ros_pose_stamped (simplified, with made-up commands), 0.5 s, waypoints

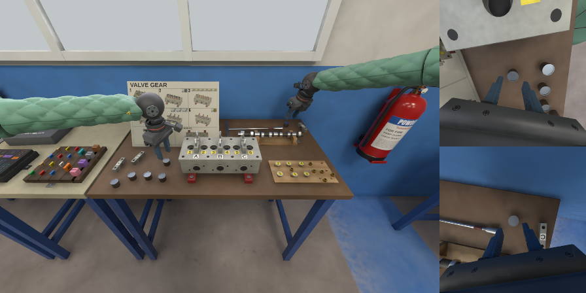R 956 -381 74, 28 11 -95, 38 -92 0, 40. L 670 229 66, 0 0 -100, -92 38 0, 40. Base. Head 0 39. Camera 150 1 532, 77 0 -64, 0 -100 0
right_pose: {position: {x: 0.9561, y: -0.3808, z: 0.0742}, orientation: {x: -0.969, y: -0.192, z: -0.150, w: 0.029}}
right_gripper: {position: 0.0404}
left_pose: {position: {x: 0.6703, y: 0.2290, z: 0.0663}, orientation: {x: 0.556, y: -0.831, z: 0.001, w: 0.002}}
left_gripper: {position: 0.0404}
base: {forward: 0.0000, left: 0.0000, turn_left: 0.000}
head: {pan: 0.000, tilt: 0.682}

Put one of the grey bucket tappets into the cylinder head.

right_pose: {position: {x: 0.9581, y: -0.3788, z: 0.0662}, orientation: {x: -0.969, y: -0.192, z: -0.154, w: 0.031}}
left_pose: {position: {x: 0.6690, y: 0.2281, z: 0.0667}, orientation: {x: 0.556, y: -0.831, z: 0.001, w: 0.002}}
base: {forward: 0.0001, left: 0.0000, turn_left: 0.000}
